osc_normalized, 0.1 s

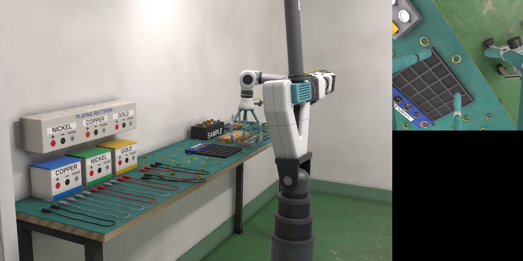R 419 -397 72, 4 0 -100, -51 86 -2, 109, tips 0 -60 200, 53 31 200, -53 30 200. Base. Camera -594 1526 542, 55 -81 -19, -83 -56 0

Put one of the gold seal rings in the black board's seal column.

[0.008, 0.001, -0.037, 0.001, -0.016, 0.017, -0.02, 0.000, 0.023, 0.000, -0.020, -0.013, 0.000, 0.020, -0.014, 0.000, 0.000, 0.000, 0.000]
